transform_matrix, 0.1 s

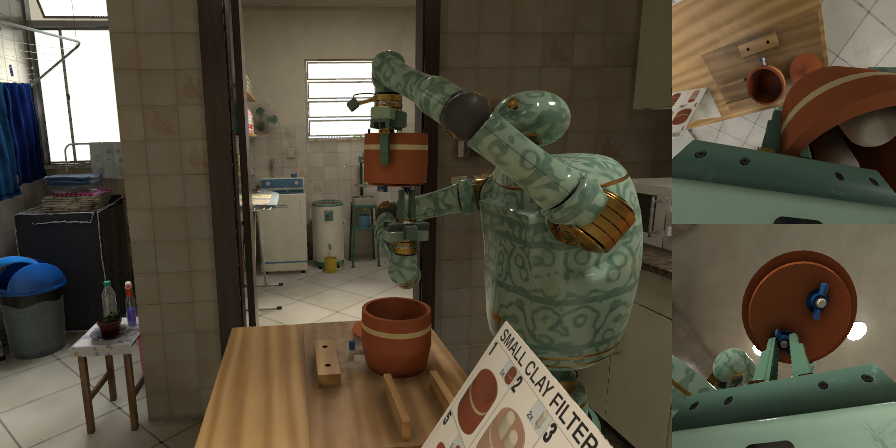R 358 -106 398, -2 -2 100, 99 14 3, 17. L 421 -56 489, 3 5 -100, -48 -88 -6, 10. Base. Camera 635 1065 540, -8 -98 -18, -100 8 -2
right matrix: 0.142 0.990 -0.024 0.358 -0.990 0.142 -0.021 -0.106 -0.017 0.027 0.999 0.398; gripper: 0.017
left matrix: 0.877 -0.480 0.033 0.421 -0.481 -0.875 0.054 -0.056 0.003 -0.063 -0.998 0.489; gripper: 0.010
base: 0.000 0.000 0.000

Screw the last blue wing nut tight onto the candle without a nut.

right matrix: 0.016 1.000 -0.027 0.356 -0.999 0.015 -0.030 -0.106 -0.030 0.027 0.999 0.405; gripper: 0.000
left matrix: 0.876 -0.481 0.012 0.420 -0.482 -0.876 0.016 -0.057 0.003 -0.020 -1.000 0.496; gripper: 0.000
